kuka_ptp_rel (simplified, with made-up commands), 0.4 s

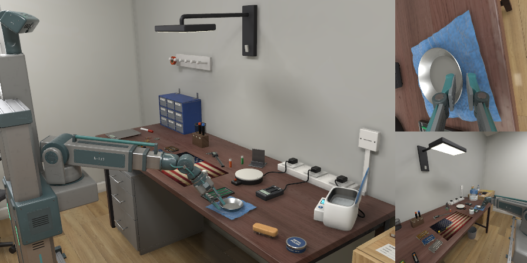R joints 38 83 37 41 -4 -46 -112, 574 -420 32, 45 -41 -79, -84 12 -53, 15. Torso joints 547. Base. Camera -274 -1588 786, 52 81 -28, 84 -55 -3

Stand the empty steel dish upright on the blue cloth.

PTP_REL {A1 0.38, A2 5.70, A3 -13.1, A4 -13.2, A5 0.59, A6 -5.66, A7 -0.90}
GRIP(54.0)
